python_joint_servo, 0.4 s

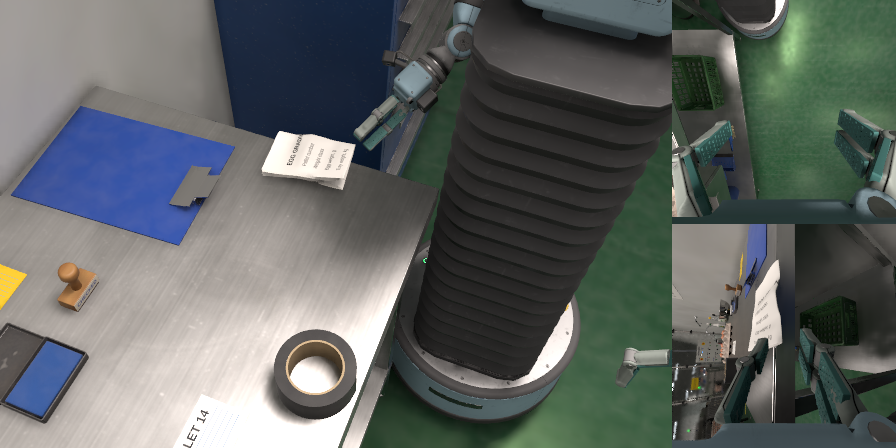R joints -62 -3 112 -111 -28 20, 138 -307 16, 76 -47 -44, -50 -1 -86, 40. L joints 66 0 45 0 -112 0, 552 213 194, 0 0 -100, 0 100 0, 120. Torso joints 487. Camera 965 -44 938, -54 -21 -81, -37 93 0
right.servo_j([-1.075, -0.056, 1.953, -1.940, -0.497, 0.356])
right.gripper.move(0.040)
left.servo_j([1.157, 0.000, 0.791, -0.001, -1.948, -0.001])
left.gripper.move(0.120)
torso.move(0.487)

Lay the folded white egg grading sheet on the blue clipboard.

right.servo_j([-1.039, -0.032, 1.960, -1.835, -0.491, 0.263])
left.servo_j([1.159, 0.000, 0.785, -0.001, -1.945, -0.001])
